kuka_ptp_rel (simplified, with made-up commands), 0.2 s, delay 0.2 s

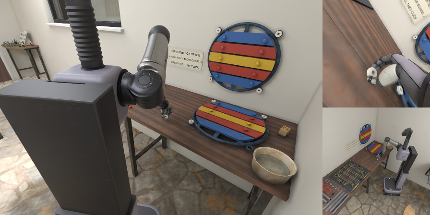R joints 122 -1 3 123 25 39 -1, 439 -169 40, 0 0 -100, 93 -38 0, 23, tips 13 22 104, 20 57 105, 6 58 105, -9 34 51. Torso joints 833. Base. Camera -376 -280 594, 85 14 -51, 17 -99 0

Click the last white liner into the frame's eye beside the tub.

PTP_REL {A1 1.97, A2 6.84, A3 -6.18, A4 2.09, A5 -3.63, A6 0.03, A7 1.10}
GRIP(7.7)
SET_ring({ring_x 0.0, ring_y 0.5, ring_z -1.4})
